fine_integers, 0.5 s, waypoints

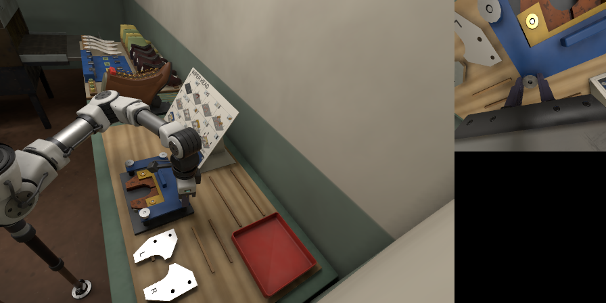R 647 -50 89, 0 -1 -100, 12 99 -1, 29. Base. Camera 533 -443 649, 39 65 -65, 91 -40 15
64721,-4983,8905,1919,31330,-99,2880,0,0,0

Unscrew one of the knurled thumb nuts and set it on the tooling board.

64574,-4979,9005,-4821,31002,-89,0,-24,-4,-1
